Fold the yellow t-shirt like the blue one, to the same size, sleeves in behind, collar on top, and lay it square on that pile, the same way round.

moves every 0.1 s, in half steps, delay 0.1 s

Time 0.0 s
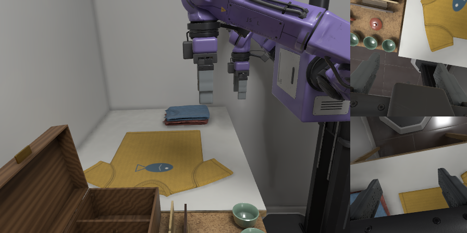C522 R556580495500600500496500400094e564505576 L513549396500600500504500600094e581526359

hold
B500500503
B500500512
B500500524
L501500498 B500500537
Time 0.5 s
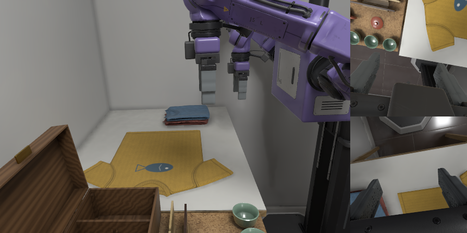C522 R555580493500600500499500400094e561505574 L516549393500600500501500600094e585526358

B500500548
L503500495 B500500558
R501500498 B500500565
B500500571
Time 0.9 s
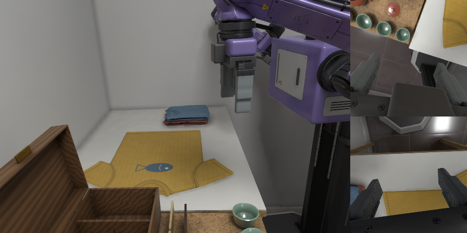C522 R555580483500600500513500401094e551505566 L529549378500600500487500599094e600526354

B500500576
B500500579
B500500580
B500500578
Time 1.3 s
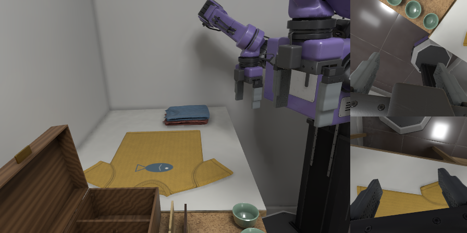C522 R557580466500600500534500406094e535505547 L556549358500600500465500594094e629526351

B500500575
B500500570
B500500564
B500500556
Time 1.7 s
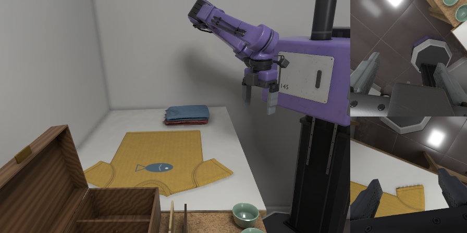C522 R563580451500600500554500416094e523505525 L585549345500600500446500584094e659526354

B500500546
B500500534
L497500503 B500500522
B500500511
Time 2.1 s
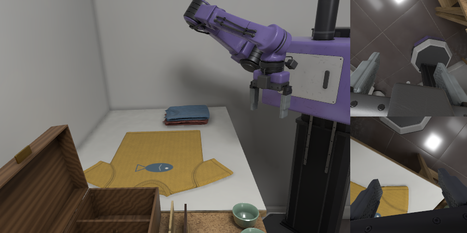C522 R567580443500600500564500423094e519505509 L603549341500600500436500577094e677526360

R497500503 B506500503
B519500499
B535500499
L490504492 B548500500
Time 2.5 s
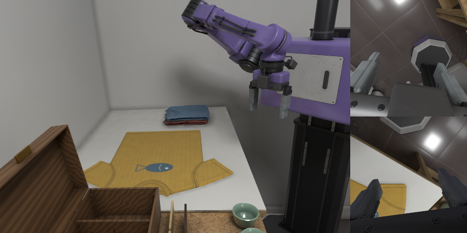C522 R563580439499600499565500424094e513505503 L599549337499600500435500576094e673526356

B555500500
B558500500
B555500500
B547500500
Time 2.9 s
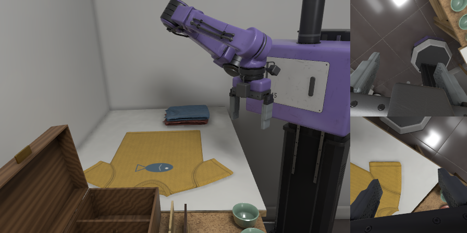C522 R543581422500600500565500424094e494505488 L580549321500600500435500576094e655526341

B534500500
B519500500
B506500497
R508496506 B500500489
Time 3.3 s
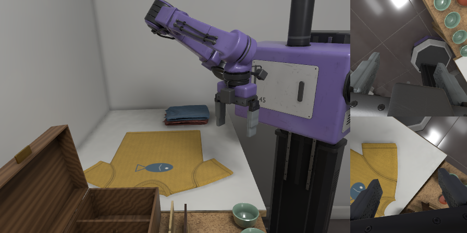C522 R536581416501600500565500424094e487505481 L572550314500600501435500576094e648526335

B499500477
L496500501 B500500464
B500500453
L492502500 B500500443
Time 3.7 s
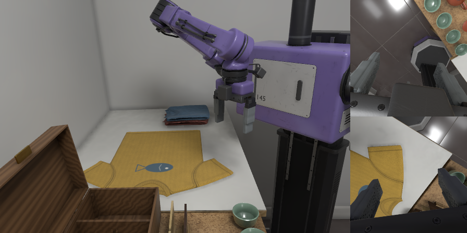C522 R534580421500600500559500419094e489505488 L562549317500600500441500581094e641526332

B500500435
R501498504 B500500429
B500500424
L498500500 B500500421
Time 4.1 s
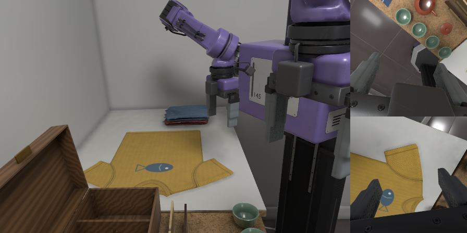C522 R527580436500600500539500408094e499505513 L531549329500600500461500592094e609526325

L498500500 B500500420
R500500502 B500500421
B500500424
B500500430
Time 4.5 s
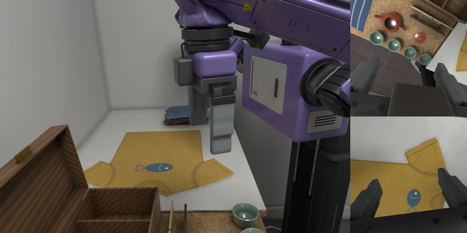C522 R524580451500600500520500402094e511505530 L506549345500600500480500598094e585526325

B500500437
B500500445
L501500498 B500500455
B500500466
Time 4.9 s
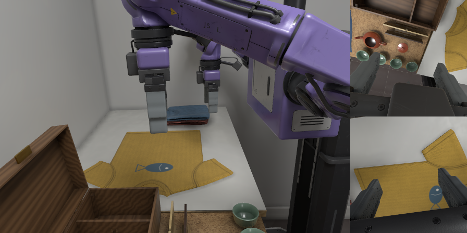C522 R524580465500600500502500400094e526505545 L487549363500600500498500600094e560526330

R501500498 L503500497 B500500478
hold
L503500495
hold
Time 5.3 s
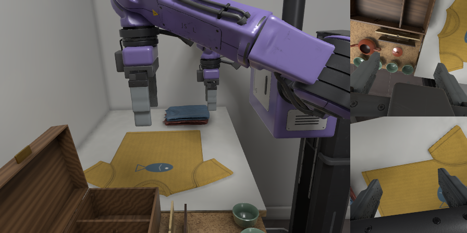C522 R525580468500600500496500400094e532505550 L483549369500600500503500600094e551526333

hold
hold
hold
R500498500 L500496500
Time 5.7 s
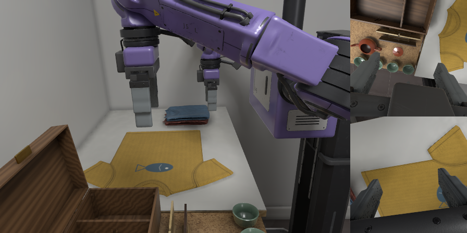C522 R525580468500600500497500400094e532505549 L483549368500600500503500600094e552526333

R500488500e500488500 L500488500e500488500
R500474500e500474500 L500474500e500474500
R500456500e500458500 L500456500e500458500
R500442502e502446501 L500442502e500446502
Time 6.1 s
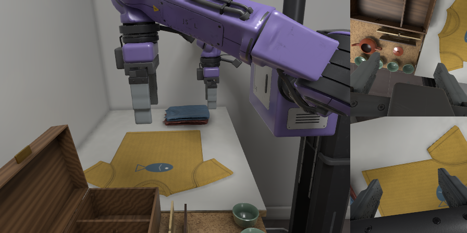C522 R525578468500600500497500400094e532504549 L483547368500600500503500600094e552525333

R500434500e502442501 L500434502e499438502
R500432500e502440501 L502434500e500438502
R502438500e502442500 L502438500e500440500
R500442500e502442500 L500440500e500442500
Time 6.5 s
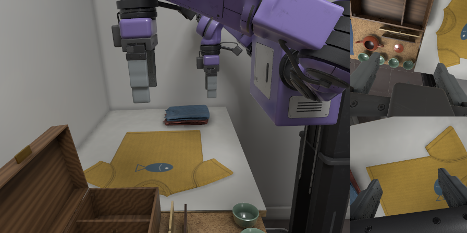C522 R525567468500600500497500400094e533493550 L483536368500600500503500600094e552513333

R500444500e500444500 L500444500e500444500
R500446500e500444500 L500444500e500444500
R500446500e498446500 L500446500e500446500
R500446500e498446500 L500446500e500446500
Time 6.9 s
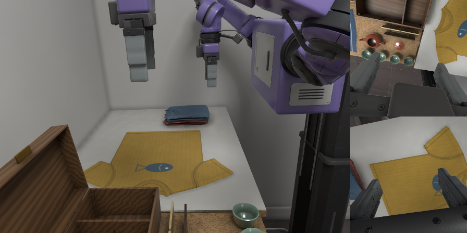C522 R525559468500600500497500400094e533486550 L483528368500600500503500600094e552507333

R500446500e500444500 L500446500e500446500
R500446500e500444500 L500446500e500446500
R500452502e498446500 L500450500e501448498
R500462502e496452499 L500462500e501456496
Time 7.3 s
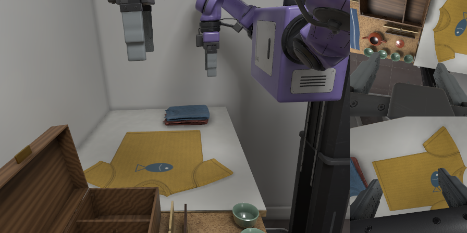C522 R525549468500600500497500400094e533475550 L483518368500600500503500600094e552496333

hold
hold
hold
hold
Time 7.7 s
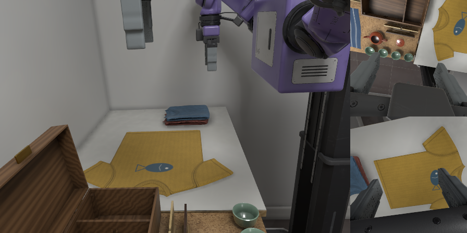C522 R525547468500600500496500400094e532472549 L483516368500600500503500600094e552493333

hold
hold
R488512509500508500466 L495516512500508500466
R473524517500518500500 L488536519500518500500
R461536524500526500500 L483554529500526500500
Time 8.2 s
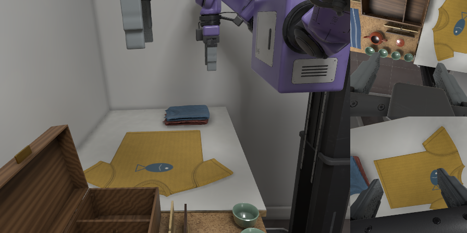C522 R525547468500600500496500400076e532472550 L483516369500600500504500600079e552493333

R456540528500528500500 L479562532500528500500
R454544530500530500500 L480564534500530500500
R452544531500532500500 L480564534500530500500
R453546533500532500500 L480568534500532500500
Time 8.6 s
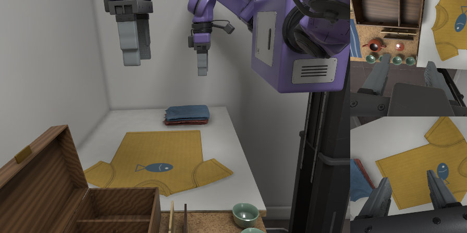C522 R517554473500600500479500402060e531475553 L479526374500600500520500598060e548496333

R451548533500534500500 L478570537500534500500
R447550536500534502500 L476574537500536502500
R443550537500536502500 L475576539500536502500
R442552538500538502500 L476578541500538502500
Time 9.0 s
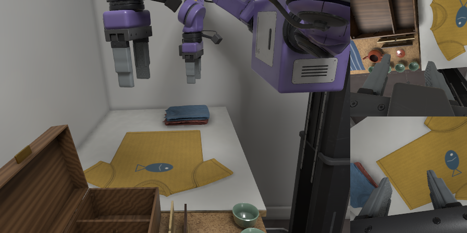C522 R510561477501600500464500407060e530478554 L476536379501600500536500593060e545497334

R442554540500538500500 L476580543502538500500
R440558540500540500500 L474584544502540500500
R438560541500540500500 L472586544502540500500
R436560541500542502500 L470588545500542502500
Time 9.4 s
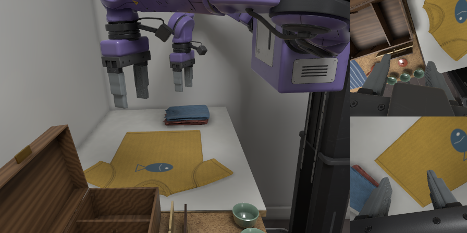C522 R501569483500600500445500416060e528483556 L472549385501600500555500584060e540500336

R437560543500542502500 L473590546500542502500
R437560543500542502500 L473590546500542502500
R437560543500542500500 L473590546500542500500
R437560543500542500500 L473590546500542500500
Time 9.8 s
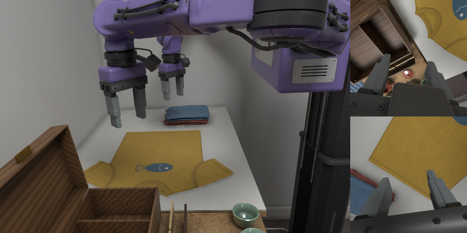C522 R489580491500600500426500433060e525490558 L467565393500600500574500567060e531503342

R436560541500542500500 L472590544500542500500
R436560541500542502500 L472588544500542502500
R438558541500540502500 L474584544500540502500
R440556540500538502500 L474582542500540502500
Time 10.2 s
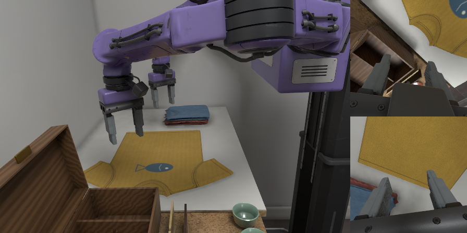C522 R480588496501600500414500450060e523495557 L463577399501600500586500551060e526507346

R444554539500538500500 L476580541500538500500
R445552537500536500500 L475578539500538500500
R445550537500536502500 L477574539500536502500
R449548534500534502500 L476572537500534502500
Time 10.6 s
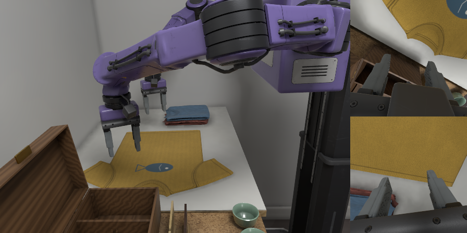C522 R471597502501600500405500469060e521501556 L459590406501600500595499531060e519512353

R450548531500532502500 L478570535500532502500
R454546530500532500500 L480566534500532500500
R454544530500530500500 L480564534500530500500
R454542530500530502500 L481562532500530500500
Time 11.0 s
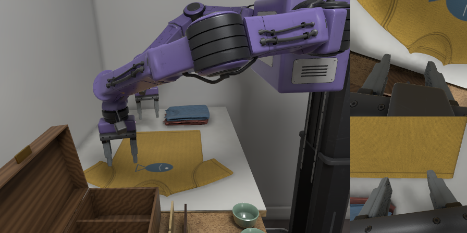C522 R463605507500600500401500487060e518507554 L455602412500600500599500513060e514517361

R457538527500528502500 L483560529500528502500
R470528520500520502500 L487542522500520502500
hold
L497508505
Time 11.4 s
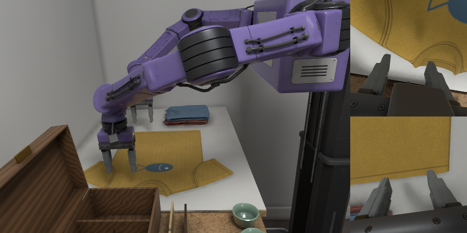C522 R456612512500600500400500503060e516513551 L452612417500600500600500497060e511523368

hold
hold
R499508502 L500508498
R497518503 L497518497
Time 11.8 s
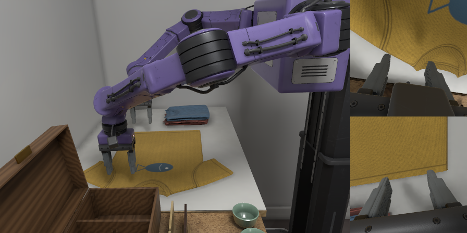C522 R455612512500600500400500504060e516514551 L452612417500600500600500496060e511523368

R495528503 L497526497
R494532501 L497532497
R496534501 L497536497
R498536500 L495536497
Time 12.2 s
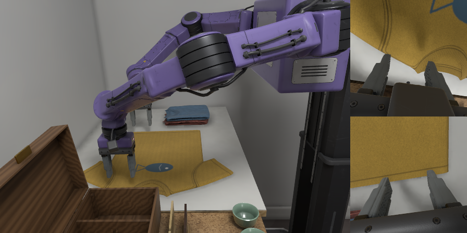C522 R455615513500600500400500504060e516516550 L451615417500600500600500496060e511525369

R498536500 L498536499
R498536500 L500536500
R498534500 L500534500
R500530500 L500530500
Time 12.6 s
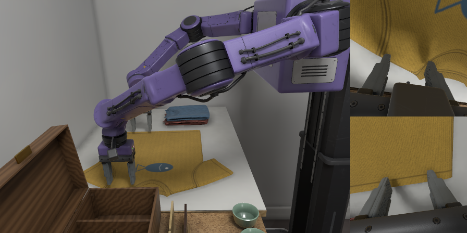C522 R454621513500600500400500504060e515520548 L451621416500600500600500496060e511528371

R500520500 L500520500
hold
hold
hold
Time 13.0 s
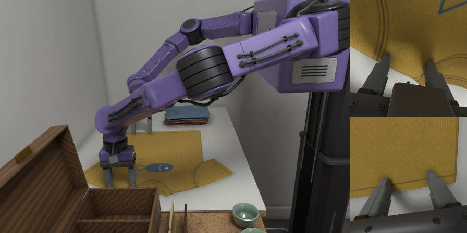C522 R454625513500600500400500504060e515523547 L451625416500600500600500496060e511531373

R500504500 L500502500
L500504500
R500504500
L500504500
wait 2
R500504500500500500493 L500504500500500500493
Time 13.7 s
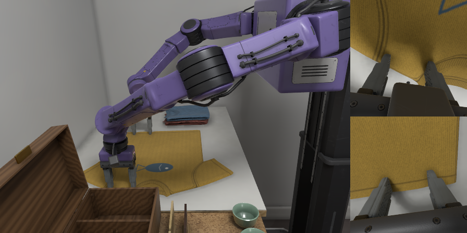C522 R454625513500600500400500504060e515523547 L451625416500600500600500496060e511531373

hold
hold
R500504500500500500493 L500504500500500500493
hold
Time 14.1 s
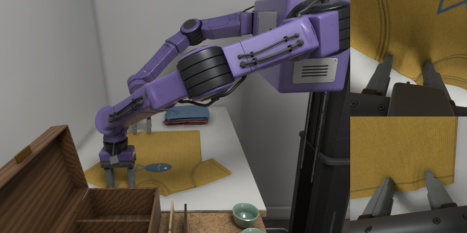C522 R454625513499600500400499504046e515523547 L451625416500600500600500496046e511531373

R500504500500500498493 L500504500500500500493
hold
R498504500500500500493 L498504499500500500493
hold
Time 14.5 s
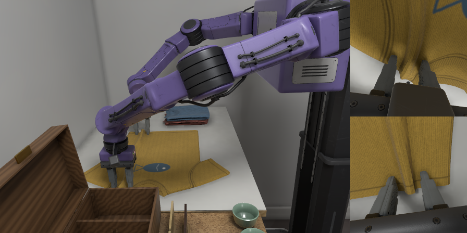C522 R454625513500600500400500504032e515523546 L451625416500600500600500496032e511531373

R499504502500500500493 L498504499500500500493
hold
R500504502500500500493 L500504498500500500493
hold
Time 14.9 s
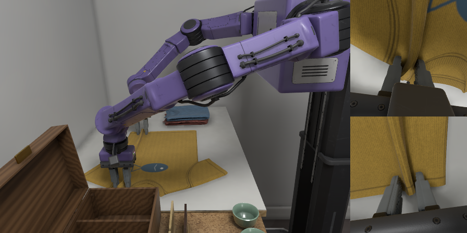C522 R454625513500600500400500504019e515523547 L451625416500600500600500496019e511531373

R500504502500500500493 L498504499500500500493
hold
R498504500500500500496 L498504500500500500496
hold
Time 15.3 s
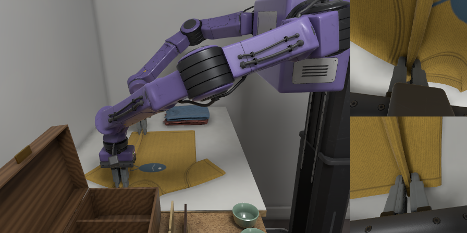C522 R454625513500600500400500504007e515523547 L451625416500600500600500496007e511531373

R498504500500500500497 L500504500500500500497
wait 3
R498504500500500500497 L500504498500500500497
R498504500500500500504 L500504498500500500504
hold
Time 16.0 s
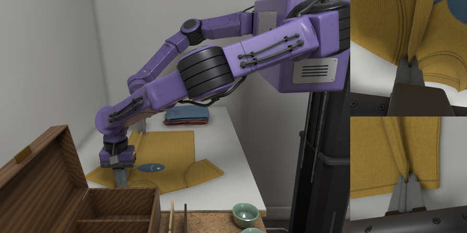C522 R454625513500600500400500504004e515523547 L451625416500600500600500496004e511531373

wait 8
R498486500500500502500 L498486500
R496466501501500504500 L498466500499500504500
R494448501500500506500 L497448503500500506500
R496438501500500508500 L497438503500500508500
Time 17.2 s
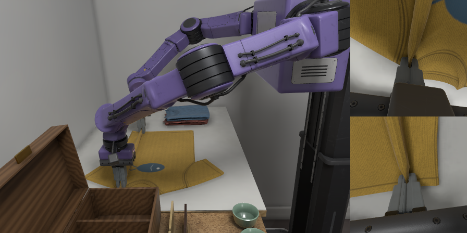C522 R454623513499600500400499504004e515522548 L451623416499600500600501496004e511530372

R496434501500500508500 L494434501500500508500
R494434501501500510500 L492432502501500510500
R490432501501500512500 L488432501501500512500
R488430501502500514500 L486430502502500514500
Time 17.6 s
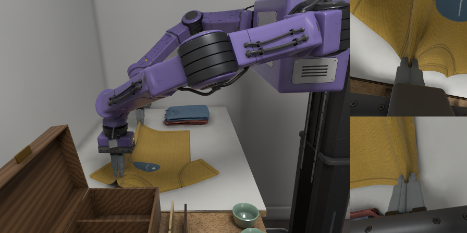C522 R453611513493600500400493504004e517513552 L449611417493600500600507496004e512523367

R484426500500500516500 L482426501500500516500
R480424501501500518500 L480424501501500518500
R475420500501500518500 L475420500501500518500
R471418501501500520500 L471418501501500520500
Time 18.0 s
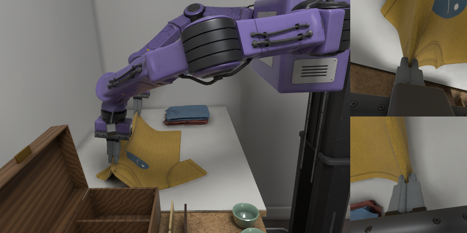C522 R450601513485599500401485504004e519507555 L447601417485599500599515496004e513518364

R469416502501500520500 L468416502501500520500
R466416503501500520500 L466416503501500520500
R466414503501500520500 L464414503501500520500
R465414501502500522500 L464412503502500522500
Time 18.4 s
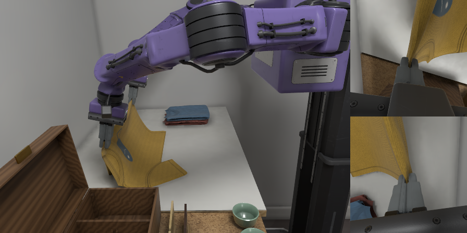C522 R445588513474597501404474504004e522501558 L442588417474597501596526496004e514512361

R466414503502500522500 L465412501502500522500
R466414503502500522500 L465414501502500522500
R466414503502500522500 L466414503502500522500
R465416501502500522500 L464416503502500522500
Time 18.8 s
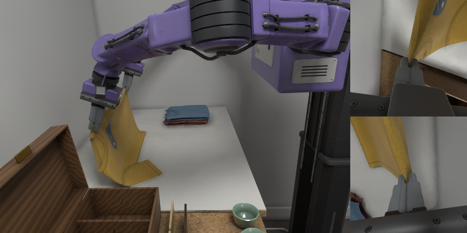C522 R439572513461592502408461503004e525494559 L435572417461592502592539496004e516506359

R465418501501500520500 L464418503501500520500
R465420501501500520500 L463420501501500520500
R466422503501500520500 L465424501501500520500
R466426503501500520500 L465426501501500520500
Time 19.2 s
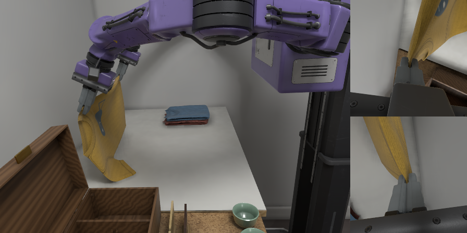C522 R434561514453588502412453503004e526491559 L430561418453588502588547496004e517503359

R466430503501500520500 L467430500501500518500
R468434502501500518500 L468432502501500518500
R468436502500500516500 L468436502500500516500
R469438502500500516500 L469438502500500516500
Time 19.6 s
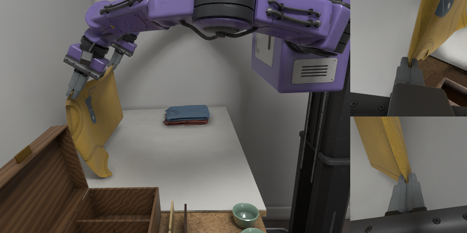C522 R429550514444583502417444503004e528488559 L425550418444583502583556496004e517500359

R469440502500500516500 L469440502500500516500
R471442501502500516500 L471444501500500516500
R480458501 L480460501
hold
